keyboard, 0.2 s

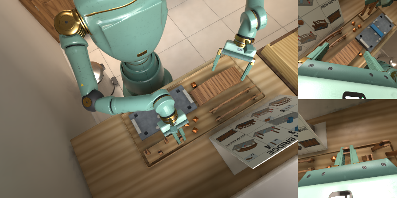R 49 801 95, 34 75 -57, -87 1 -50, 16. L 254 720 355, -26 79 -56, -91 1 42, 110. Base. Camera 923, -10 94 33, 99 11 0

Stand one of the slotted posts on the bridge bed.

R> d13 r11 w38 i4 l1 x15
